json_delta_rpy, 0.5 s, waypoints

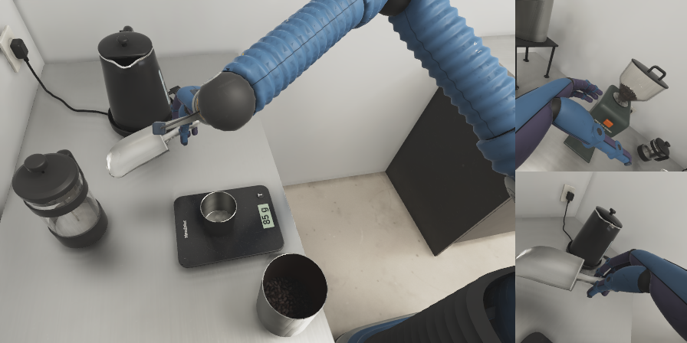R 747 -531 134, 21 -14 -97, 13 -98 16, 5, tips 16 33 145, 23 58 142, 5 47 141, -10 48 137. L 640 87 411, 59 -75 -30, -75 -65 15, 116, tips 15 27 139, 23 -111 142, 6 -111 142, -11 -112 137. Camera 740 -33 641, -20 -58 -79, -97 22 8

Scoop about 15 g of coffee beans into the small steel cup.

{"right": {"position": {"x": -27.8, "y": 57.7, "z": 60.0}, "rotation": {"roll": -12.3, "pitch": 7.6, "yaw": 14.4}, "grip": 0.00, "thumb": {"thumb_x": -0.2, "thumb_y": 20.0, "thumb_z": -3.2}, "index": {"index_x": -2.5, "index_y": -17.1, "index_z": -8.0}, "middle": {"middle_x": -0.1, "middle_y": -7.0, "middle_z": -3.7}, "ring": {"ring_x": 0.2, "ring_y": -3.1, "ring_z": -1.2}}, "left": {"position": {"x": -0.4, "y": -0.1, "z": 0.2}}}
